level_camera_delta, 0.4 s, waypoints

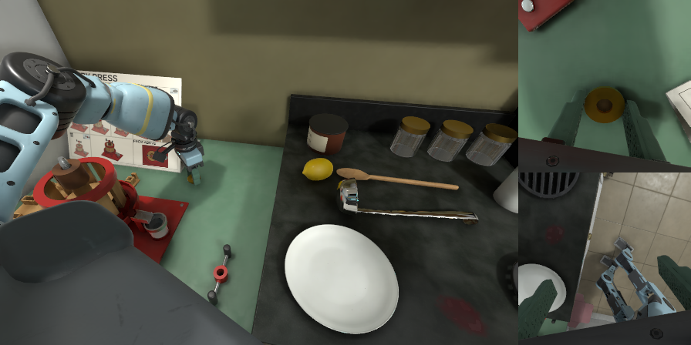R 374 146 -13, 0 100 1, 29 1 -96, 110. L -211 550 570, 0 100 0, -57 0 82, 41. Base. Head 33 43. Camera 1371, 0 68 73, 100 0 0

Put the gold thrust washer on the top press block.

L495469496500500500490 B500500500
